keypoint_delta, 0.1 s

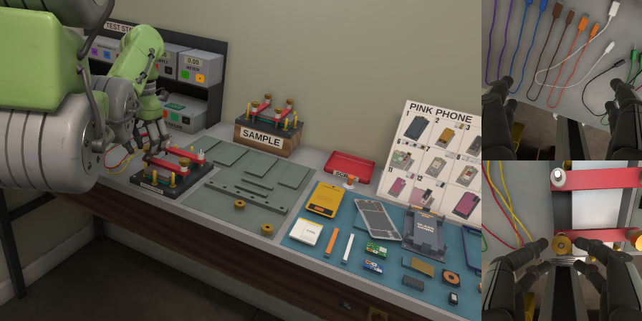R -198 417 800, 0 100 0, 89 0 -45, 34, tips 18 -25 147, 18 25 147, -18 25 147, -18 -24 146. L -529 352 1074, 0 100 0, 100 0 -5, 126, tips 18 74 147, 18 -74 147, -18 -74 147, -18 74 147. Base. Camera 498, 5 46 88, 99 -11 0

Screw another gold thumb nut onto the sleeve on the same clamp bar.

R508501498489499475510499526t500500500i500500500m500500500r500501500 L500500500 B500500500
